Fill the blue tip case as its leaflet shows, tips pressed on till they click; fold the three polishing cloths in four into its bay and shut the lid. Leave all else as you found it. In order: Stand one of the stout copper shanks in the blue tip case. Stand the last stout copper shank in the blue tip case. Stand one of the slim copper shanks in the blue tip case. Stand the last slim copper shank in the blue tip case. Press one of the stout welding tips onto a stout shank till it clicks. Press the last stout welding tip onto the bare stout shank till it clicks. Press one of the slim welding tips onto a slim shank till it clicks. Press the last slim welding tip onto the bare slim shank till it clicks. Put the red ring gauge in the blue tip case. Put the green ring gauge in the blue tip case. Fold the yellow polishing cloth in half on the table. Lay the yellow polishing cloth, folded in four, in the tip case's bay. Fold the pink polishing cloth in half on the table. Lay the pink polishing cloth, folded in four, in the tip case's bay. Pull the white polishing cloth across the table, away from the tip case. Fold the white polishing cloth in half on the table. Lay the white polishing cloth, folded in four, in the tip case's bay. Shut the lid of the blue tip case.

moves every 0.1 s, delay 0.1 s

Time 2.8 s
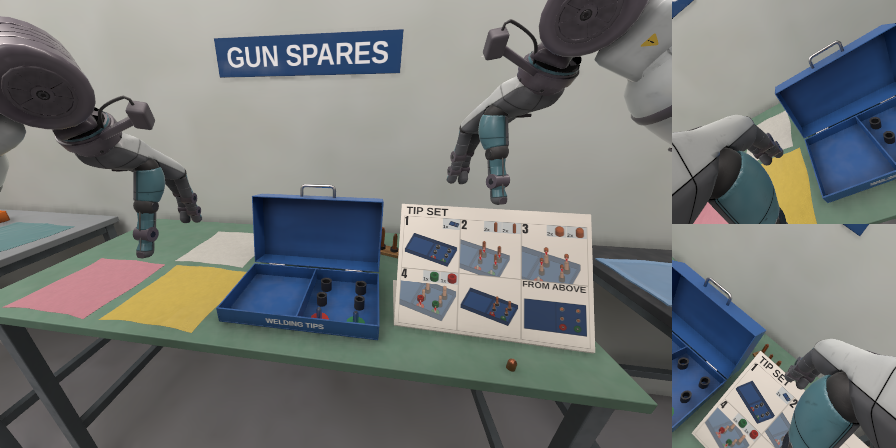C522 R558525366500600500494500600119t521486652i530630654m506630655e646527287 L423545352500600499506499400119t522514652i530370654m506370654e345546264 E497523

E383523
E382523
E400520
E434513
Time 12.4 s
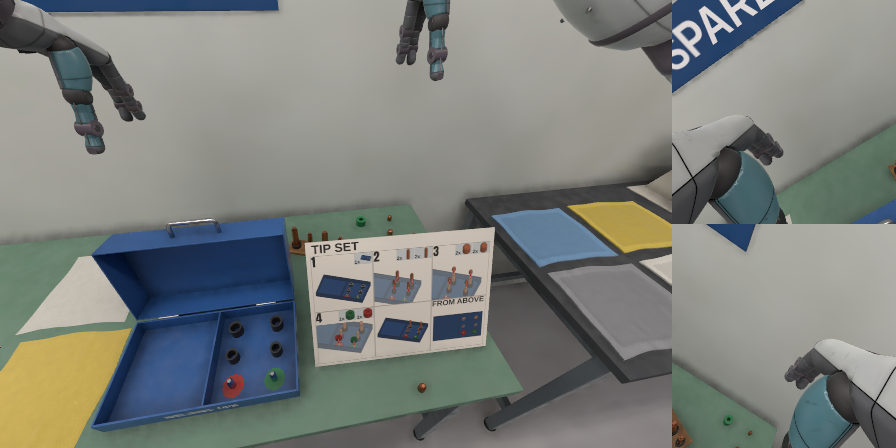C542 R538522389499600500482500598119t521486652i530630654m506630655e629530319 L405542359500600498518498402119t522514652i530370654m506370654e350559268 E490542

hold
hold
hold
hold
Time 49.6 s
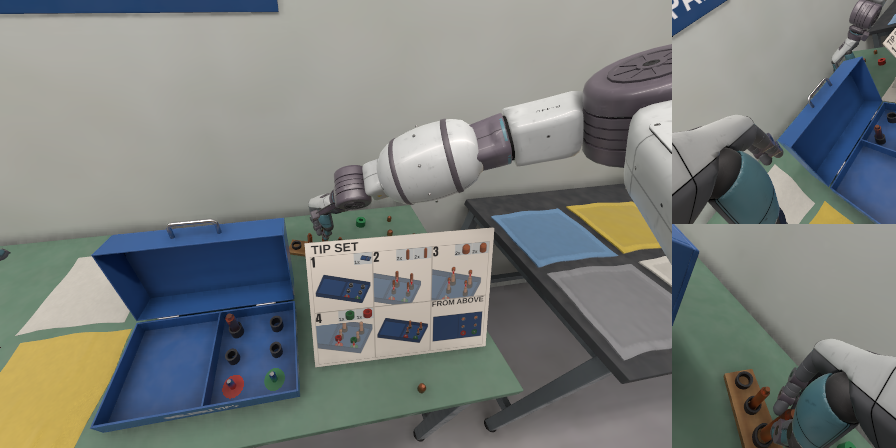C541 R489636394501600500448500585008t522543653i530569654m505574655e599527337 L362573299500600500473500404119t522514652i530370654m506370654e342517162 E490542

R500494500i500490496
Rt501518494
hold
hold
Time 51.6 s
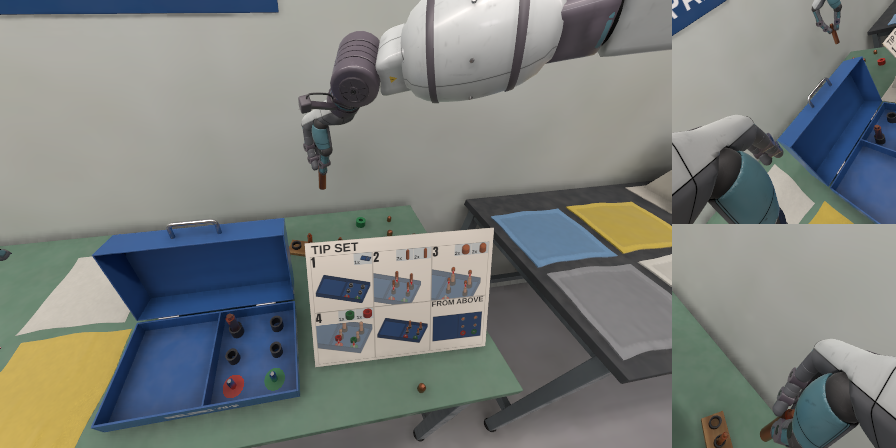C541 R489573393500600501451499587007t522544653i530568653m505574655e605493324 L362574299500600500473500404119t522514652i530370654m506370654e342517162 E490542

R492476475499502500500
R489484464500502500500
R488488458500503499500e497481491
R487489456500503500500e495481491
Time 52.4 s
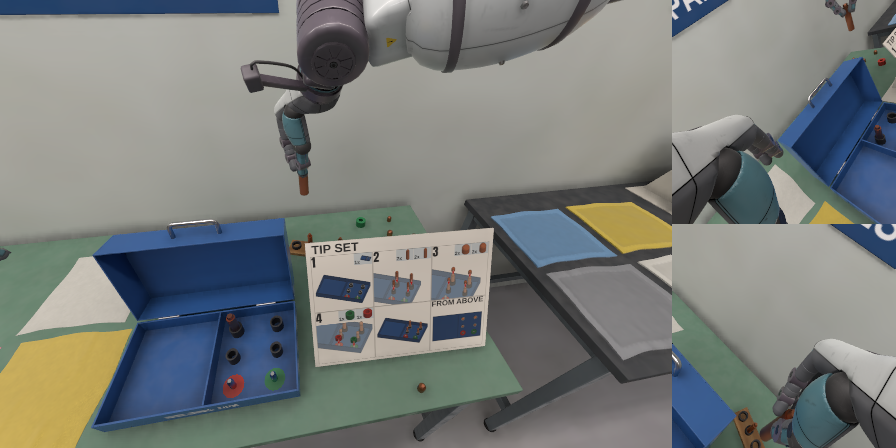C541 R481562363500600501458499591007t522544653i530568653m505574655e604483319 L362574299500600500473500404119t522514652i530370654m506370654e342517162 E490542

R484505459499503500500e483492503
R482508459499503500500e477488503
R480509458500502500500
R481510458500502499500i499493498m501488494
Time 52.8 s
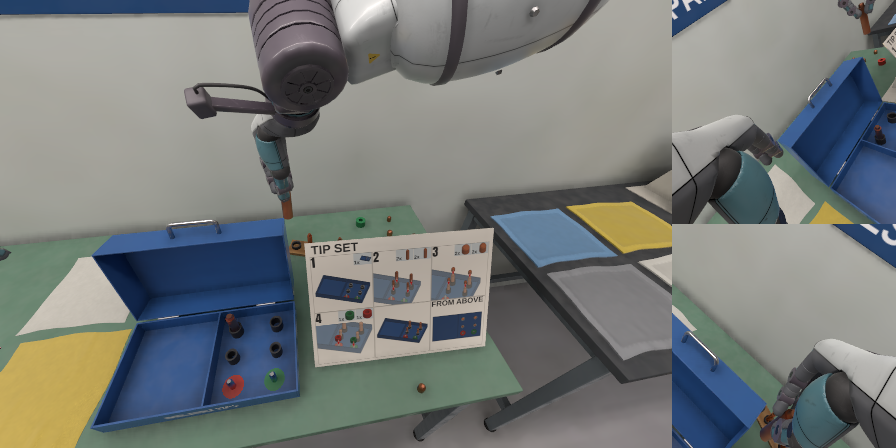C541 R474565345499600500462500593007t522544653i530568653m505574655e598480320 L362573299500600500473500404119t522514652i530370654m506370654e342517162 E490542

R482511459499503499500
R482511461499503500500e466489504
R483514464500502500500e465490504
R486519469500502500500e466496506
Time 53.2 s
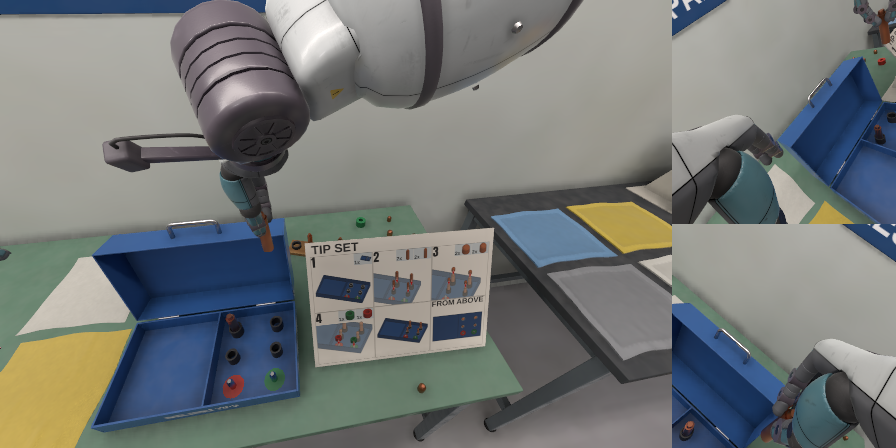C541 R466569328500600500466500594007t522544653i530568654m505573655e585476322 L362573299500600500473500404119t522514652i530370654m506370654e342517162 E490542

R490529481499502500500e470507511
R494538493499502500500e474516515
R496544500499502500500e477523518
R497546502500502500500e478525518
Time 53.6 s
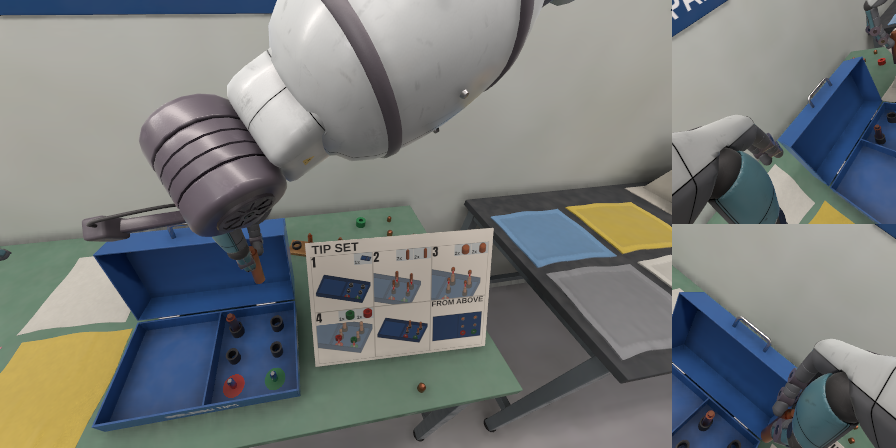C541 R462583321500600500469500595007t522544653i530568654m505573655e572478327 L362574299500600500473500404119t522514652i530370654m506370654e342517162 E490542

R498546502500502500500e478527517
R498544503e481529516
R498544505501501500500e481530515
R498545508e485531515
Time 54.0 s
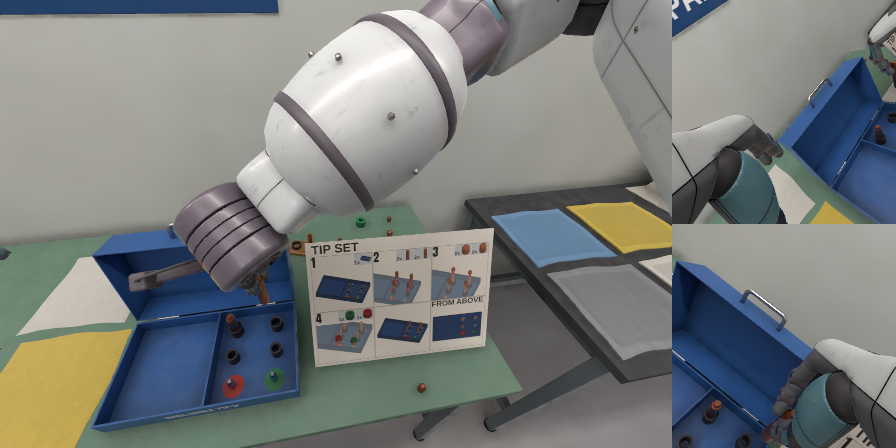C541 R461605323500600500472500596007t522544653i530568654m505573655e561492336 L362574299500600500473500404119t522514652i530370654m506370654e342517162 E490542

R498544511500501500500e489532514
R499542513e491532512
R500539510e491529510
R499533507e492525508 Le499501500
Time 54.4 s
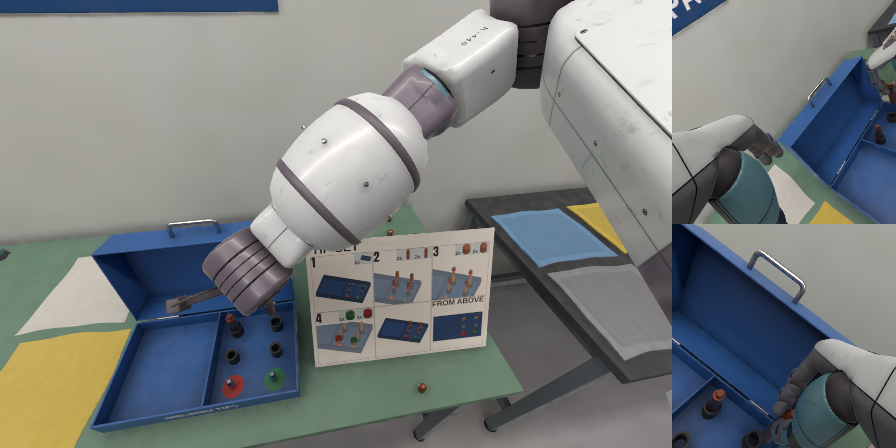C541 R460621327501600499472501596007t522544653i530568654m505573655e557502339 L362573299500600500473500404119t522514652i530370654m506370654e343517161 E490542

R499525503e495519506
R499513503e495511502
R500507500e499507502
Re501503501
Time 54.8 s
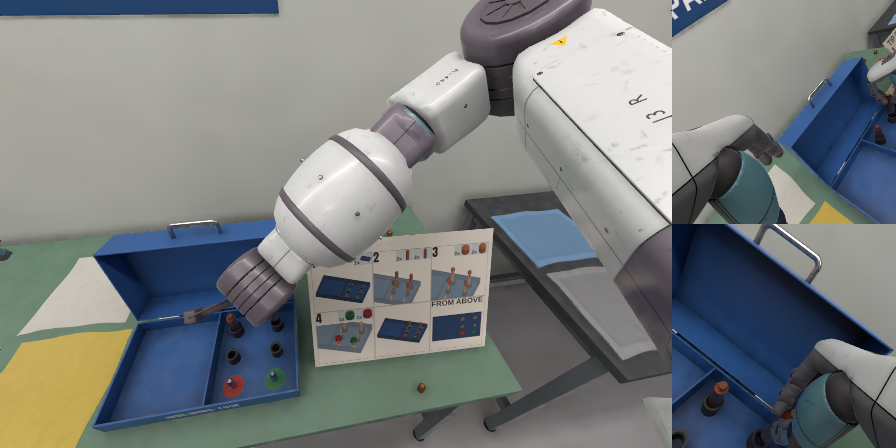C541 R460631329501600500472500596007t522544653i530568654m505573655e554511342 L362574299500600500473500404119t522514652i530370654m506370654e342518162 E490542

Rt500518494m502488494
hold
R500500500
R500502500501500501500
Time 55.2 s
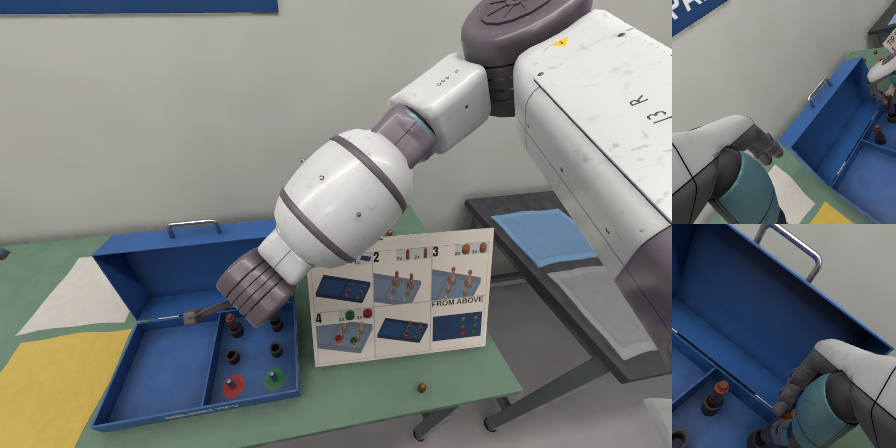C541 R460630329500600500472500596007t522544653i530568654m506573655e555511342 L362573299500600500473500404119t522514652i530370654m506370654e342518162 E490542

R500503499
R501504499502500500500
R501504499502500500500
R500504499
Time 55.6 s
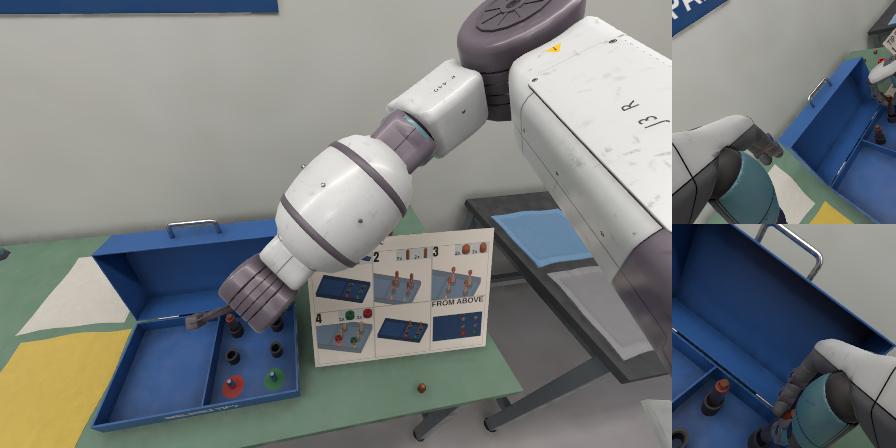C541 R460632328500600502472498596007t522544653i530568654m506574655e554513342 L362573299500600500473500404119t522514652i530370654m506370654e342518162 E490542

R500503499501500500500
R500504499502500500500
R500504499e503513503
R500504500e509517504
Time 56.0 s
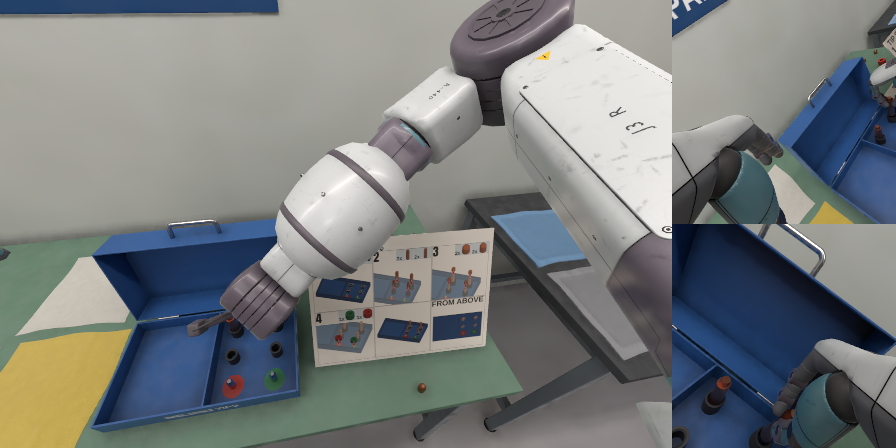C541 R460634328499600504472496596007t522544653i530568654m506574655e553515343 L362573299500600500473500404119t522514652i530370654m506370654e342518162 E490542

R501504500e508516503
R501503501e506509502
R500505500
R499504500
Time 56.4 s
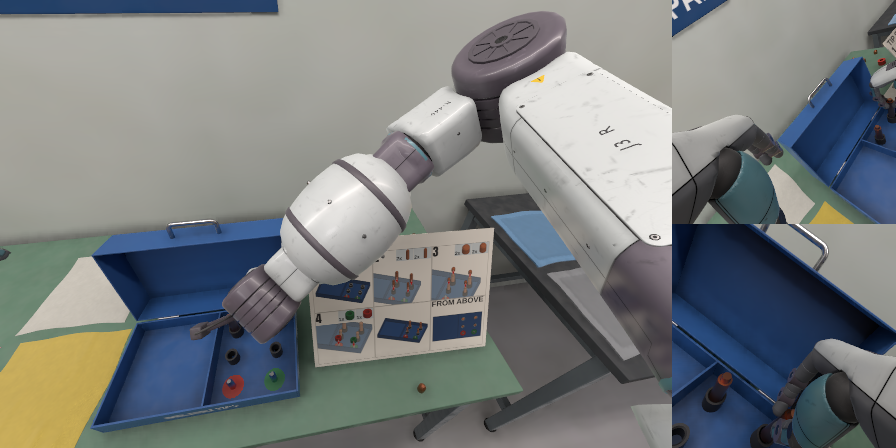C541 R460636328499600504472496596007t522544653i530568654m506574655e555521344 L362573299500600500473500404119t522514652i530370654m506370654e342518162 E490542

R500504499
R500503500
R500504500500500501500
R500504500
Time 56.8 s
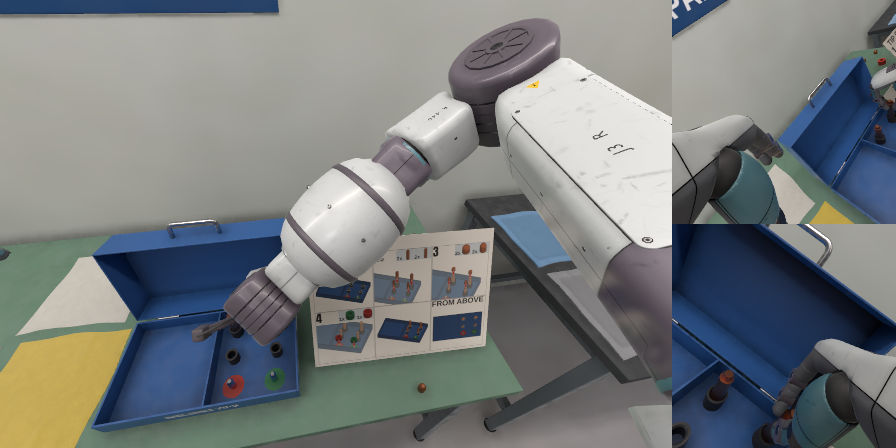C541 R460638328499600504472496596007t522544653i530568654m506574655e555523345 L362573299500600500473500404119t522514652i530370654m506370654e342518162 E490542

R500504500
R500503500
R500504500
R500504500
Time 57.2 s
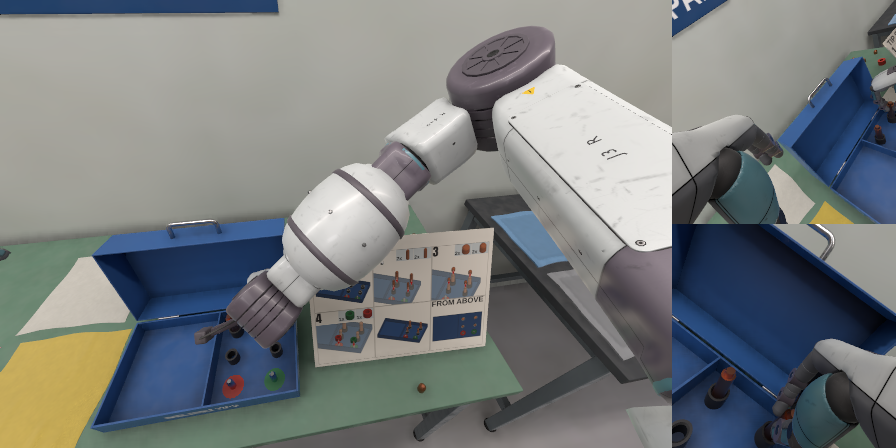C541 R460640328499600504472496596007t522544653i530568654m506574655e555525345 L362573299500600500473500404119t522514652i530370654m506370654e342518162 E490542

R500504500
R500504500
R500504500
R500504500
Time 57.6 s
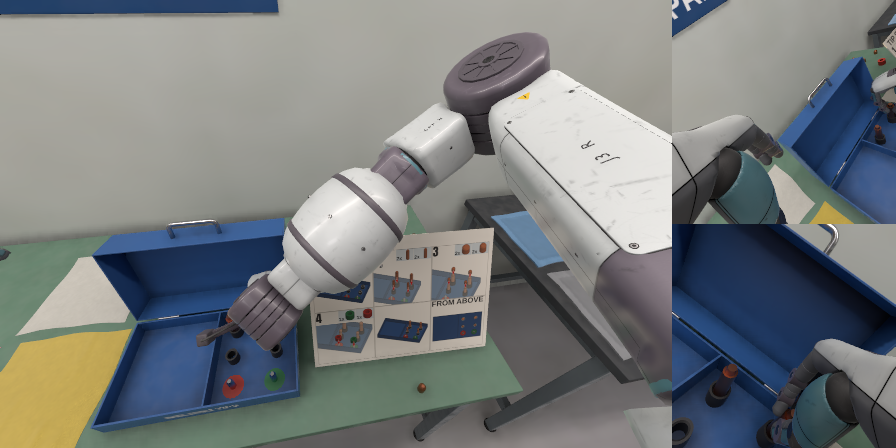C541 R460641328499600504472496596007t522544653i530568654m506574655e555526345 L362573299500600500473500404119t522514652i530370654m506370654e342518162 E490542

R500504500
R500504500
R500500500
hold
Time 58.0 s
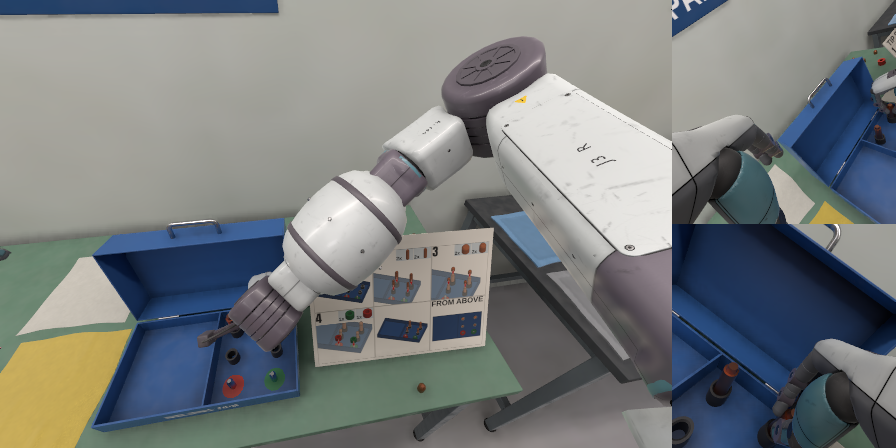C541 R460642329498600504472496596007t522544653i530568654m506573655e554527345 L362573299500600500473500404119t522514652i530370654m506370654e342518162 E490542

R500500500
hold
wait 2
Rt500517495i499494498
Rt500508498i500497499m501494498
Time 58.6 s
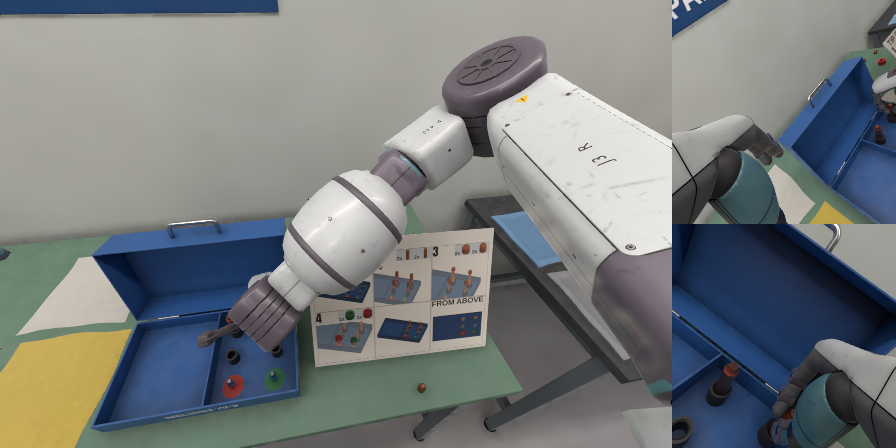C541 R460642328499600504472496596007t522544653i530568654m506574655e555527345 L362573299500600500473500404119t522514652i530370654m506370654e342518162 E490542

Rt500500499i501500500m500499500
Rt500499500i500501500m500501500
hold
Rt500500499i499502500m500501499
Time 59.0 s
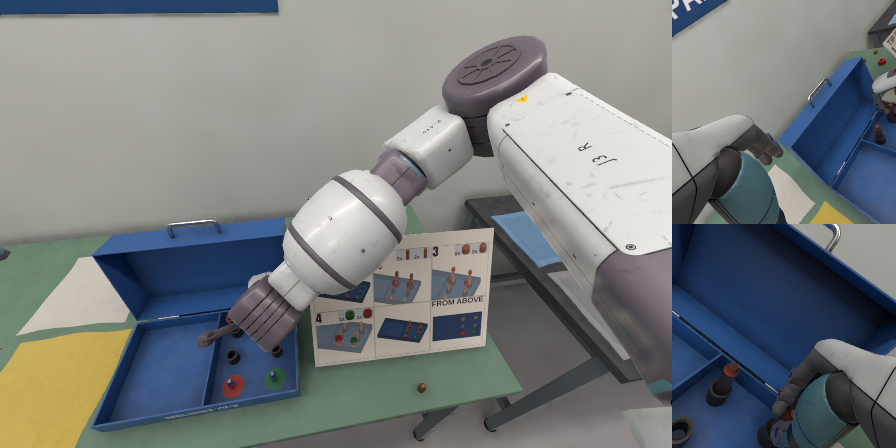C541 R460642328499600504472496596011t521541653i530569654m506575656e555527345 L362573299500600500473500404119t522514652i530370654m506370654e342518162 E490542

Rt500499500i500502500m500501500
Rt500495500i500507500m500505499
Rt500491500i500513500m500508499
Rt500493500i500511500
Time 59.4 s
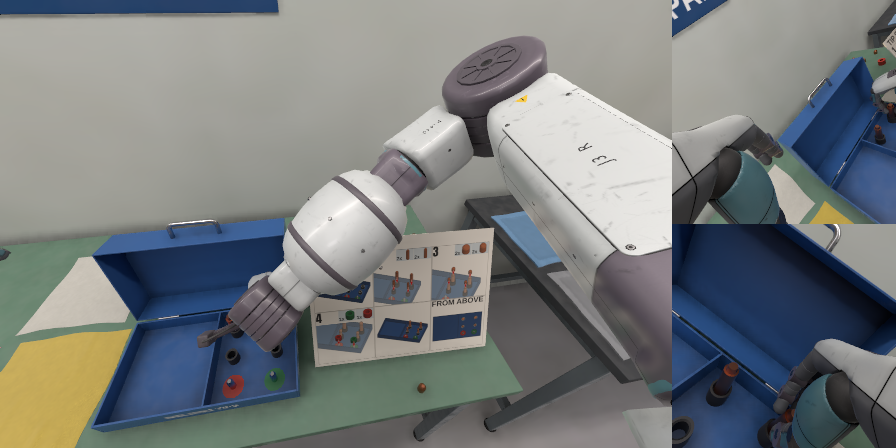C541 R460642328499600504472496596021t521537653i530576654m506580654e555527345 L362573299500600500473500404119t522514652i530370654m506370654e342518162 E490542

Rt500497500i500506500m500503500
hold
Rm500499500
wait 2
R500495500
R500489500
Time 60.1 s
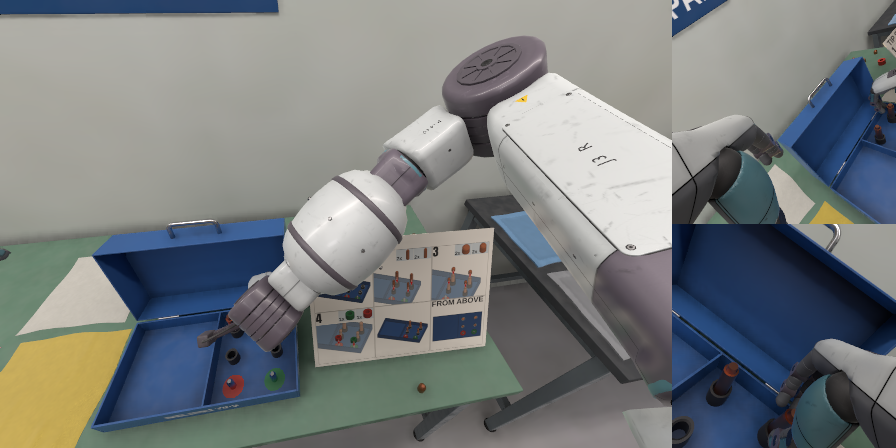C541 R460642328499600504472496596029t521534653i530582654m505583654e555527345 L362573299500600500473500404119t522514652i530370654m506370654e342518162 E490542

R500478499
R500468498
R500459496499500499500
R501455492e507463492
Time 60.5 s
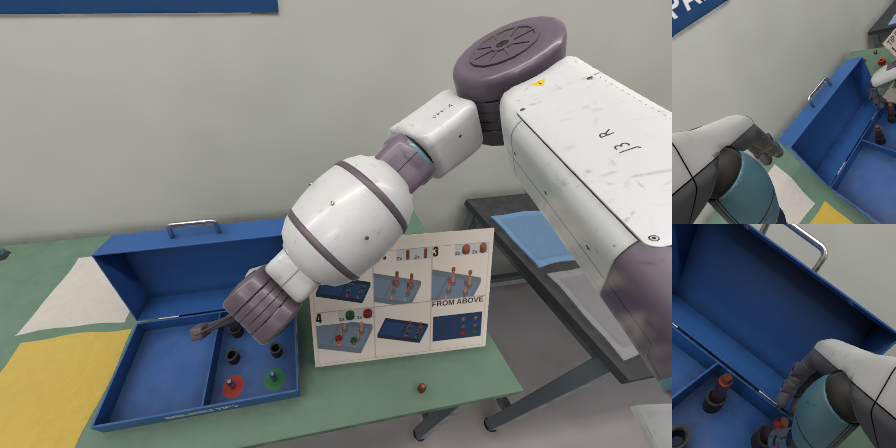C541 R460633328498600504472496596029t521534653i530582654m505583654e557521344 L362573299500600500473500404119t522514652i530370654m506370654e342518162 E490542

R501453490498500499500
R501453490498500499500
R502454493498499499500
R503453498498498499500e518465486
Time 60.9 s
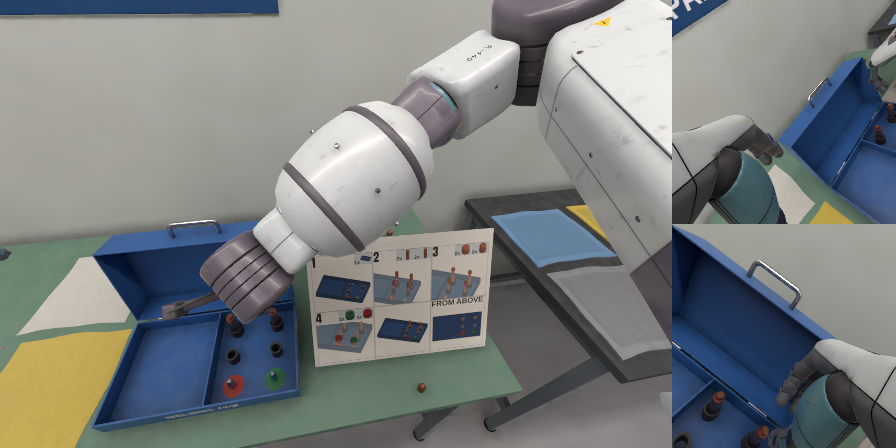C541 R461612324500600502472498596029t521534653i530582654m505583654e563503339 L362574299500600500473500404119t522514652i530370654m506370654e342518162 E490542

R505453504498497499500e524465484
R506453508499496500500
R507453511500495500500
R508456513500495500500
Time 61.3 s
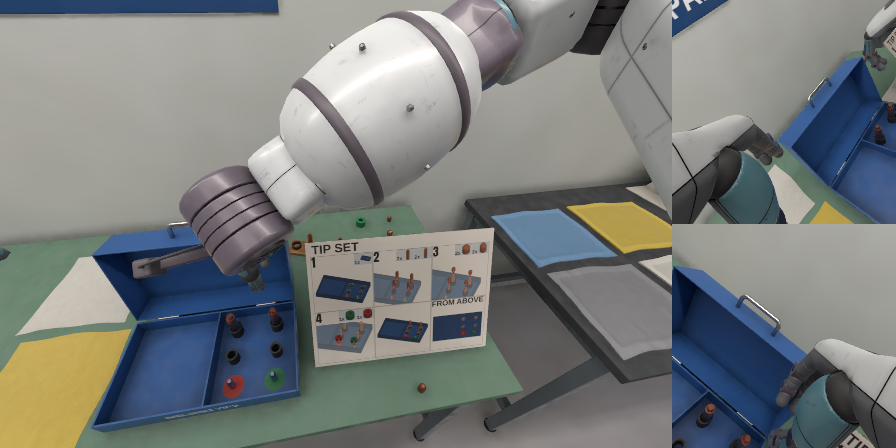C541 R463592326500600500467500595029t521534653i530582654m505583654e575490333 L362573299500600500473501404119t522514652i530370654m506370654e342518162 E490542

R508461518499495500500
R508469524499494500500e531492487
R510481534500493500500e531499490
R512492542500492500500e531508494
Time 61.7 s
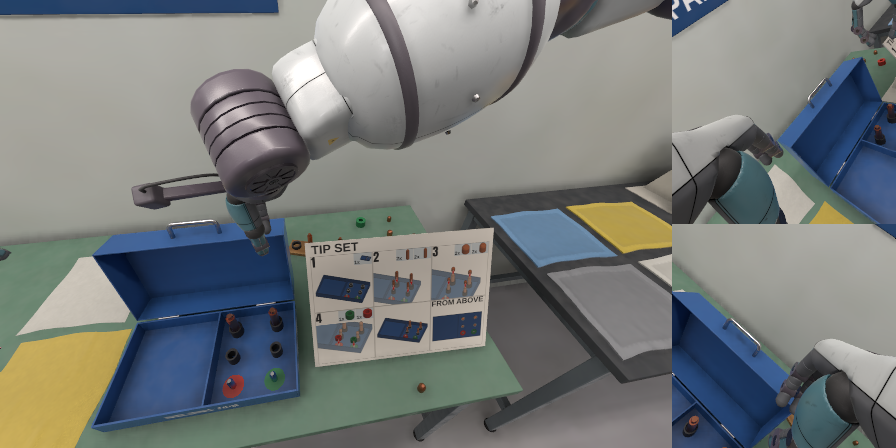C541 R466576334500600500459500591029t521534653i530582654m505583654e588486327 L362573299500600501473501404119t522514652i530370654m506370654e342518162 E490542

R513497547500492500500
R513498548500492500500
R513498547500492501500
R513498546500491501500e521513497
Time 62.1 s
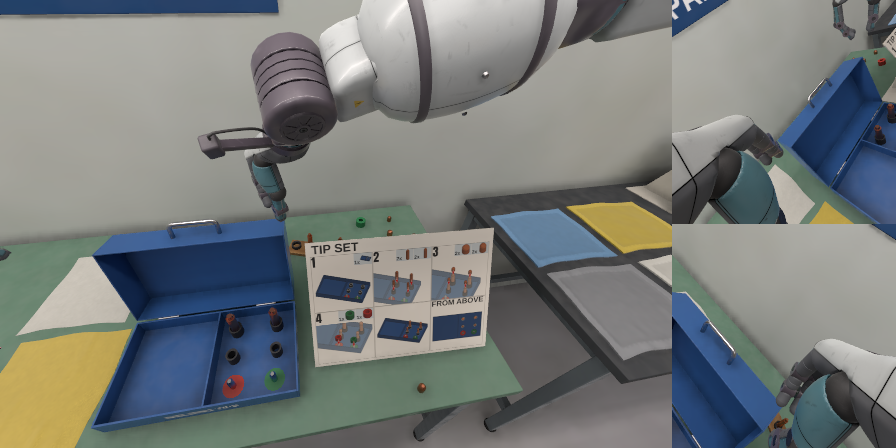C541 R471575351501600500450501587029t521534653i530582654m505583654e596491327 L362573299500600500473500404119t522514652i530370654m506370654e342518162 E490542

R513498546501491500500e515511498
R512498546501492500500e512512500
R511502544500493501500e507515503
R509508542500493501500e505517505
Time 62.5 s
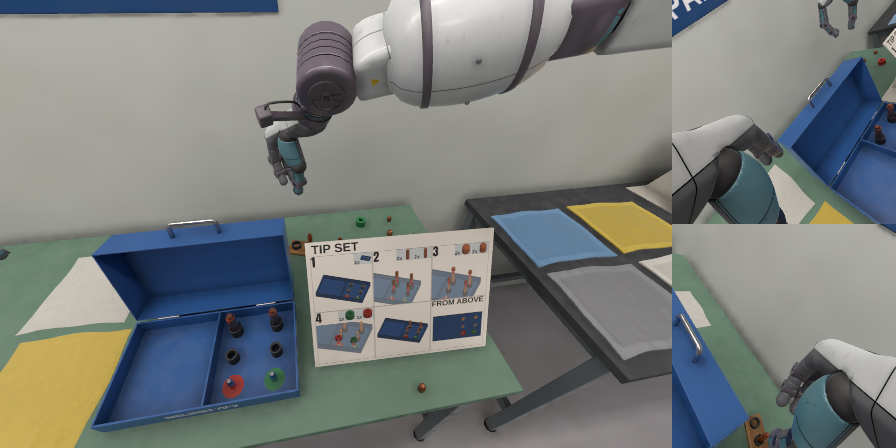C541 R477574373501600500438501579029t521534653i530582654m505583654e604497327 L362573299500600501473500404119t522514652i530370654m506370654e342517162 E490542

R506521535500494500500e499519508
R501533528501494500500e495520510
R498541523501495500500
R498541522501496501500
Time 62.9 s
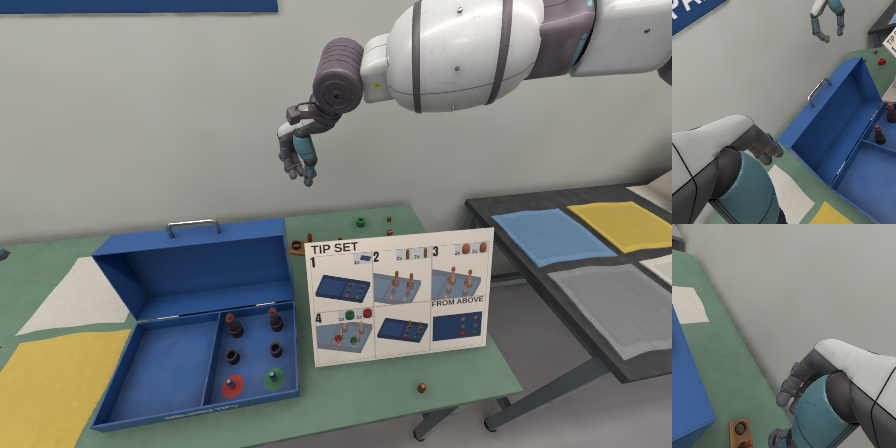C541 R478582386501600499432501573029t521534653i530582654m505583654e603504329 L362573299500600500473500404119t522514652i530370654m506370654e342517162 E490542

R499544520500496501500
R499544518500496500500e491523510
R499545512501498500500
R499547505
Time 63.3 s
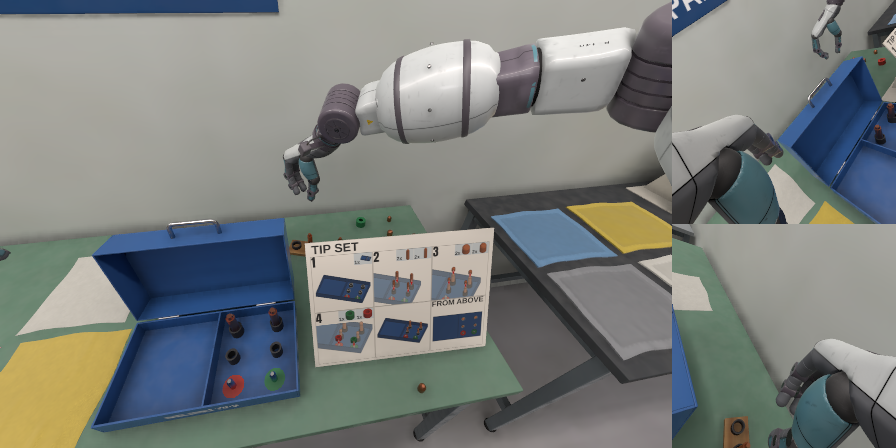C541 R477602395501600499427501568029t521534653i530582654m505583654e598517335 L362573299500600500473500404119t522514652i530370654m506370654e342518162 E490542

R500549501
R500547500e495524506
R500543500e495522505
R500538499e496521504
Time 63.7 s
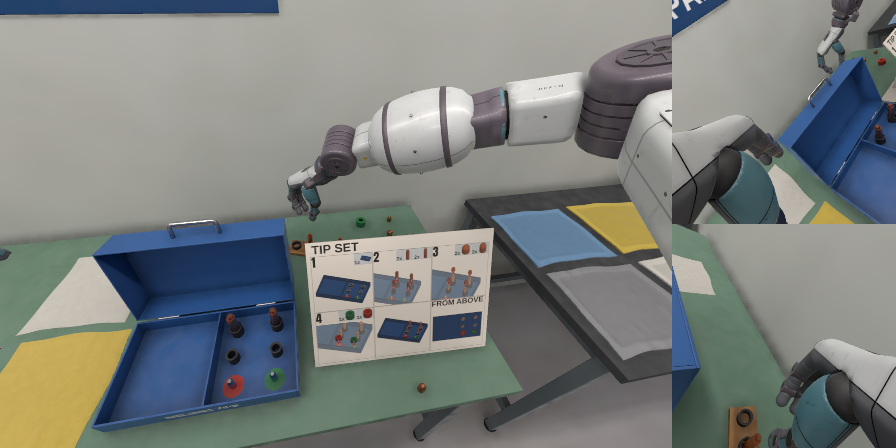C541 R477622396501600500427500568029t521534653i530582654m505583654e595527338 L362573299500600500473500404119t522514652i530370654m506370654e342518162 E490542

R500526500e496515503
R500517500
R500507500
hold
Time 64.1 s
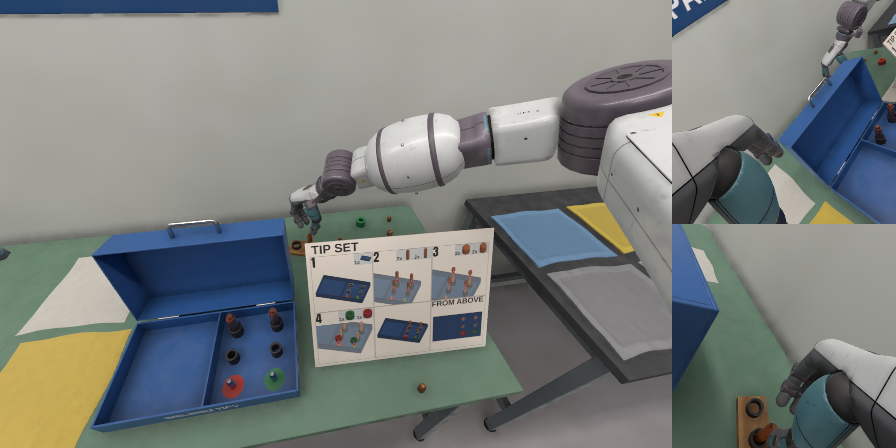C541 R477632396500600500427500568029t521534653i530582654m505583654e594531339 L362573299500600500473500404119t522514652i530370654m506370654e342518162 E490542

hold
hold
R500502500
R500503500
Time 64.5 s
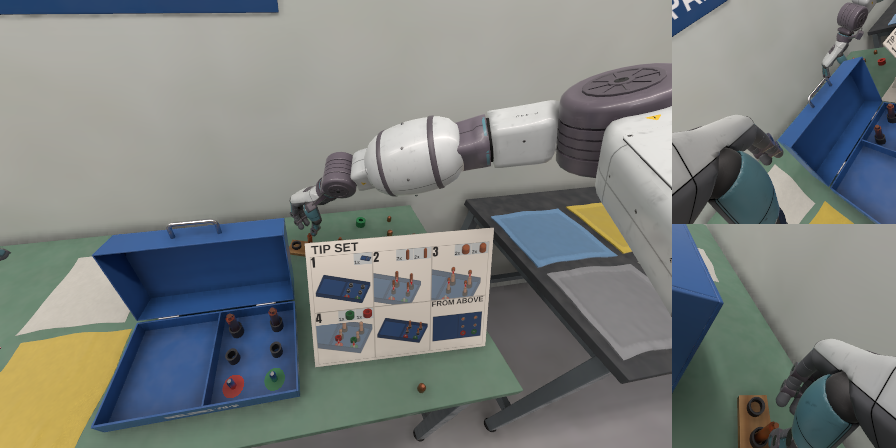C541 R477633396500600500427500568029t521534653i530582654m505583654e594532339 L362573299500600500473500404119t522514652i530370654m506370654e342518162 E490542

R500505500
R500505500500499500500
R500506500
R500506500
